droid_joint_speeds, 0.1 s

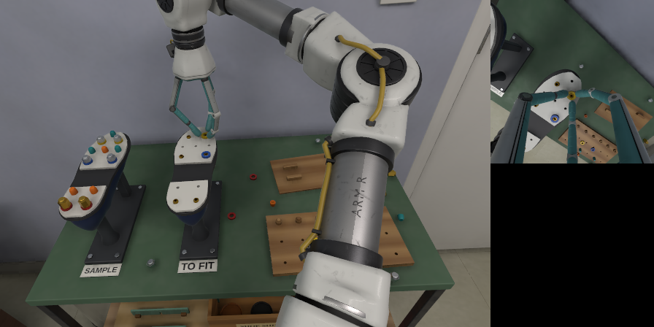R joints 135 25 -96 70 -70 103 -54, 663 -67 177, -1 1 -100, 17 -99 -1, 17, tips 0 -16 199, 13 7 199, -13 7 199. Torso joints 125. Base. Camera 87 -177 590, 74 3 -67, -2 -100 -6

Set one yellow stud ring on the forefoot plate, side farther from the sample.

[0.00, 0.00, 0.00, 0.00, 0.00, 0.00, 0.00, 0.84, 0.000, 0.000, 0.000, -0.009, 0.001, 0.006, 0.011, 0.001, 0.002, 0.000, 0.000, 0.000, 0.00]
